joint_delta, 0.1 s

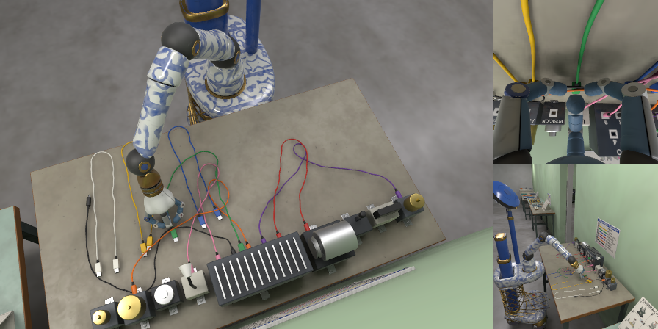R joints 45 34 2 93 41 37 -139, 556 -340 23, 55 3 -84, 35 90 27, 28, tips 0 -23 133, 20 11 132, 18 -10 95. Torso joints 402. Base. Camera 861 -229 1086, -37 16 -92, 34 94 2

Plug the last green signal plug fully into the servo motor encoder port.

R502514506497505487491501t500500500i500500500m500500500
